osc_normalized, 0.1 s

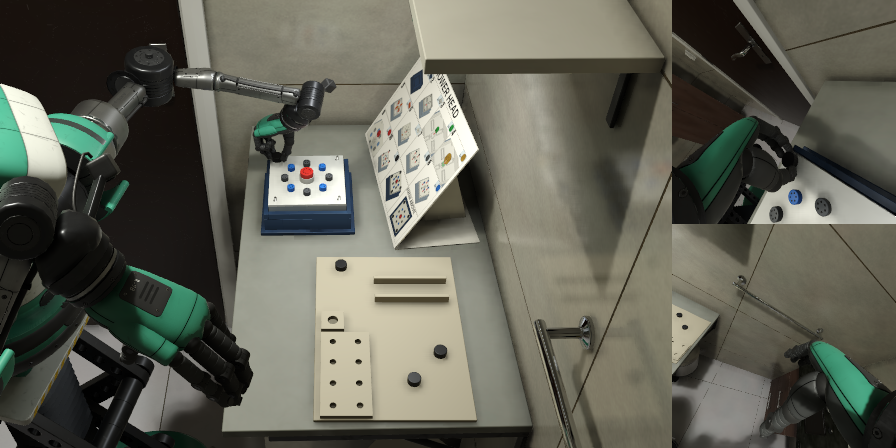R 439 -271 547, 0 0 -100, 100 0 0, 96, tips 15 -12 123, 21 106 124, 4 106 125, -13 107 122, -28 104 102. L 282 626 97, -1 1 -100, 94 -34 -1, 20, tips 15 -29 125, 24 -64 126, 6 -63 126, -10 -40 66, -22 -39 60. Base. Camera 665 -671 1154, -13 71 -69, 98 19 1

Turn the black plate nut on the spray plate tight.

[0.000, 0.000, 0.000, 0.000, 0.000, 0.000, -1.00, 0.000, 0.000, 0.000, 0.000, 0.000, 0.000, 0.000, 0.000, 0.000, 0.000, 0.000, 0.000, 0.000, 0.000, 0.000, 0.000, 0.000, 0.000, 0.000, 0.000, -0.160, 0.94, 0.003, -0.016, -0.003, 0.000, 0.007, -0.004, 0.000, 0.006, -0.003, 0.000, 0.000, -0.006, 0.000, 0.000, -0.006, 0.000, 0.000, 0.000]
